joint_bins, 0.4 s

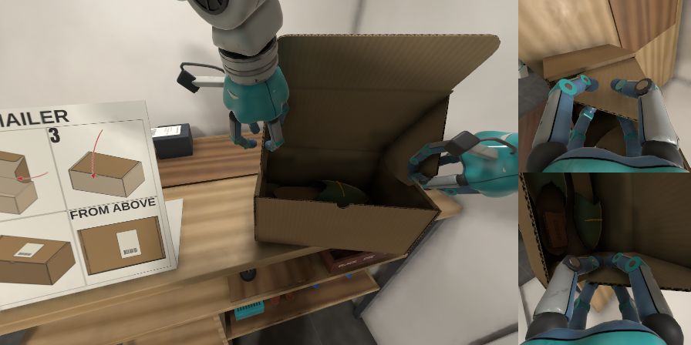R joints 41 45 -55 108 39 -47 95, 511 -108 961, 55 51 -66, 81 -51 28, 7, tips 0 -11 123, 11 0 123, 0 9 123, -8 0 122. L joints 82 47 -88 124 -126 84 157, 433 153 1013, 48 9 -87, 45 83 33, 25, tips 0 19 123, 19 0 123, 0 -19 123, -21 0 123. Torso joints 544. Base. Head 24 36. Camera 156 36 1154, 74 33 -59, 41 -91 0

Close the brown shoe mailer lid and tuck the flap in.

128 128 128 127 128 128 128 0 128 128 128 127 128 128 128 127 127 127 128 128 161 122 155 144 176 155 142 52 128 128 128 128 128 128 128 128 128 129 128 128 128 128 128 128 128 128
